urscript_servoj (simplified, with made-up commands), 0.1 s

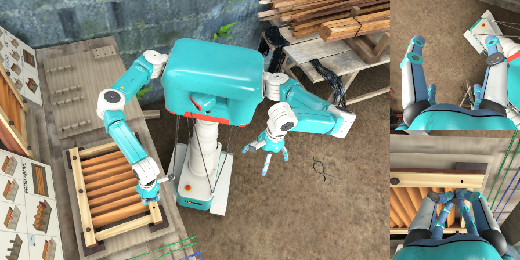R joints 98 38 -88 67 104 -82 59, 574 -149 139, 3 0 -100, 98 -20 3, 10, tips 0 -11 123, 12 0 123, 0 12 123, -12 0 123. L joints 101 64 -56 100 -66 113 -25, 415 237 343, 0 0 -100, 0 -100 0, 126, tips 0 73 123, 73 0 123, 0 -73 123, -73 0 123. Torso joints 388. Base. Camera 1022 48 1253, -58 -6 -81, -19 98 6
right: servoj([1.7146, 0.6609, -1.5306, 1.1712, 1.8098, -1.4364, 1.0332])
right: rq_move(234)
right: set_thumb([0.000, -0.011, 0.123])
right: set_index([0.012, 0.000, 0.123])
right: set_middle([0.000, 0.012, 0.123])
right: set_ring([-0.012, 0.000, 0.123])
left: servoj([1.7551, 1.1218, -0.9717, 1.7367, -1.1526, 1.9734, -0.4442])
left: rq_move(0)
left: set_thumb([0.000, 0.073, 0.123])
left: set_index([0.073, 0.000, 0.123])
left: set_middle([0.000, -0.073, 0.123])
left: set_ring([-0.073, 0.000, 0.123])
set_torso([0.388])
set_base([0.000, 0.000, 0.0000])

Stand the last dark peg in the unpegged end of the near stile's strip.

right: servoj([1.7059, 0.5755, -1.5270, 1.0630, 1.8024, -1.4387, 1.0355])
right: rq_move(255)
right: set_thumb([0.000, -0.001, 0.117])
right: set_index([-0.001, 0.000, 0.116])
right: set_middle([0.000, -0.002, 0.116])
right: set_ring([0.001, 0.000, 0.116])
left: servoj([1.7555, 1.1219, -0.9714, 1.7386, -1.1513, 1.9731, -0.4421])
set_base([0.000, 0.000, -0.0001])
